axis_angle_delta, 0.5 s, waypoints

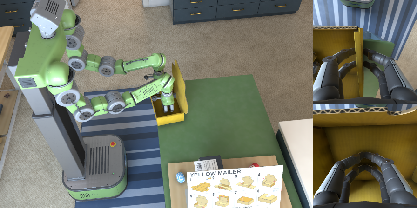R 566 -23 817, 0 0 -100, -12 99 0, 0, tips 19 -5 146, 18 4 146, -18 5 146, -18 -5 146. L 531 135 839, 0 1 -100, -9 100 1, 11, tips 19 1 143, 18 -26 144, -18 -26 144, -18 2 145. Base. Camera 472 -1213 2350, 1 63 -78, 100 -8 -5

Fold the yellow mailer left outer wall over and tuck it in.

right position: -0.1 -0.1 -0.8; rotation: 0.25 0.09 -0.96 0.1; thumb: -0.1 1.6 -0.8; index: 0.0 -2.3 -1.3; middle: 0.0 -2.2 -1.2; ring: 0.0 2.2 -1.1
left position: 0.1 -0.4 0.6; rotation: -0.60 0.25 -0.76 0.1; gripper: 3.4; thumb: 0.0 1.9 0.3; index: 0.0 -0.4 0.2; middle: 0.0 -0.3 0.2; ring: 0.0 1.7 0.2
